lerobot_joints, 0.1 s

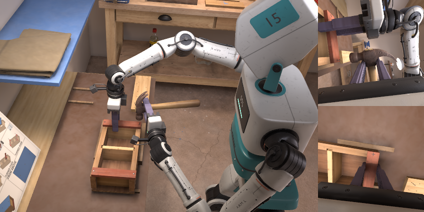R joints 103 9 -124 51 -57 74 33, 606 -118 929, 0 4 -100, 1 -100 -4, 34. L joints 33 20 -44 103 89 -31 44, 487 -126 1050, 28 -96 0, -1 0 100, 31. Torso joints 370. Base. Camera 446 922 1974, -1 -75 -66, -100 -4 6
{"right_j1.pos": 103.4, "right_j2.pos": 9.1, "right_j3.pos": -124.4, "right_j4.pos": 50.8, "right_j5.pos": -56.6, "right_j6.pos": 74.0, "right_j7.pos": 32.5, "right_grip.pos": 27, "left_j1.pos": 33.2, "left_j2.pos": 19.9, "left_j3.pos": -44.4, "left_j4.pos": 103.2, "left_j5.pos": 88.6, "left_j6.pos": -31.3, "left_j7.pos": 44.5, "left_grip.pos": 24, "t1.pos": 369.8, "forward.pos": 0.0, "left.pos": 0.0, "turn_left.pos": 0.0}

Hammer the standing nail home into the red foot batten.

{"right_j1.pos": 103.4, "right_j2.pos": 9.1, "right_j3.pos": -124.5, "right_j4.pos": 51.0, "right_j5.pos": -56.7, "right_j6.pos": 73.8, "right_j7.pos": 32.7, "right_grip.pos": 41, "left_j1.pos": 33.3, "left_j2.pos": 19.9, "left_j3.pos": -44.4, "left_j4.pos": 103.4, "left_j5.pos": 88.5, "left_j6.pos": -31.2, "left_j7.pos": 44.7, "left_grip.pos": 0, "t1.pos": 369.9, "forward.pos": -0.1, "left.pos": 0.0, "turn_left.pos": 0.0}
